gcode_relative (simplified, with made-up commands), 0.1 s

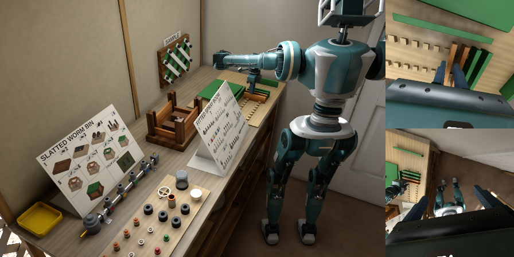R 404 -103 1332, 0 0 -100, 0 -100 0, 110. L 380 285 925, 0 0 -100, 88 -48 0, 20. Base. Camera -1241 632 1835, 80 1 -59, 1 -100 -1

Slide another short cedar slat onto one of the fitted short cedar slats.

T2 G91 G1 X-0.1 Y0.0 Z-7.1
